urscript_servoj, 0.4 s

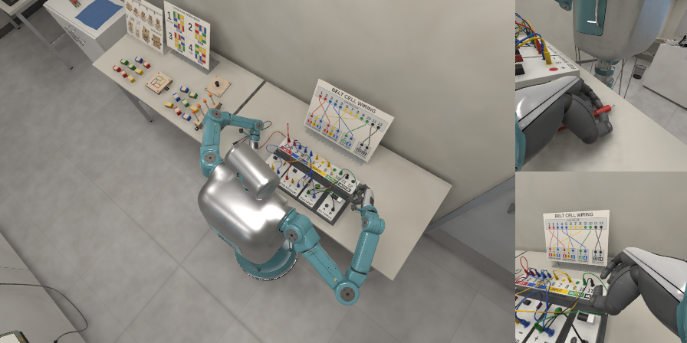R joints -30 61 53 131 98 -60 38, 376 -323 1061, 7 71 -70, 100 -9 0, 9, tips 17 30 106, 18 64 108, 7 44 75. L joints 81 48 -118 83 132 -85 -75, 272 288 817, -69 26 -67, 35 94 0, 3, tips 18 -34 106, 19 -58 107, 6 -45 68. Torso joints 299. Base. Camera -136 -397 2387, 23 34 -91, 62 -77 -13
servoj([-0.5311, 1.0627, 0.9174, 2.2912, 1.7148, -1.0432, 0.6586]) # right
rq_move(232) # right
set_thumb([0.017, 0.030, 0.106]) # right
set_index([0.018, 0.064, 0.108]) # right
set_middle([0.007, 0.044, 0.075]) # right
servoj([1.4140, 0.8355, -2.0511, 1.4399, 2.3107, -1.4861, -1.3058]) # left
rq_move(248) # left
set_thumb([0.018, -0.034, 0.106]) # left
set_index([0.019, -0.058, 0.107]) # left
set_middle([0.006, -0.045, 0.068]) # left
set_torso([0.299])
set_base([0.000, 0.000, 0.0000])

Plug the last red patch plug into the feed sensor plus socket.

servoj([-0.5310, 1.0618, 0.9182, 2.2913, 1.7160, -1.0438, 0.6585]) # right
servoj([1.5524, 0.9363, -2.0543, 1.6468, 2.3014, -1.4494, -1.2519]) # left
rq_move(255) # left
set_thumb([0.019, -0.041, 0.103]) # left
set_index([0.020, -0.051, 0.104]) # left
set_middle([0.006, -0.045, 0.063]) # left
